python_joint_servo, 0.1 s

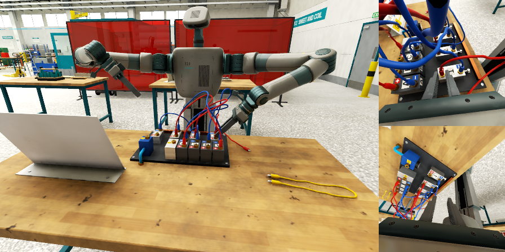R joints 107 74 -97 121 -44 83 109, 392 -276 1121, -29 56 -78, -88 -47 0, 34. L joints 102 59 -126 131 -77 30 143, 429 137 941, -3 -66 -75, -100 4 0, 22. Torso joints 729. Base. Camera 1347 117 1327, -93 -12 -36, -13 99 0
right.servo_j([1.866, 1.295, -1.685, 2.115, -0.774, 1.442, 1.897])
right.gripper.move(0.034)
left.servo_j([1.773, 1.028, -2.191, 2.291, -1.347, 0.518, 2.488])
left.gripper.move(0.022)
torso.move(0.729)
base.move(0.000, 0.000, 0.000)

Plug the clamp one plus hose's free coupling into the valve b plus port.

right.servo_j([1.866, 1.295, -1.685, 2.115, -0.774, 1.441, 1.897])
left.servo_j([1.789, 1.049, -2.182, 2.295, -1.317, 0.544, 2.464])
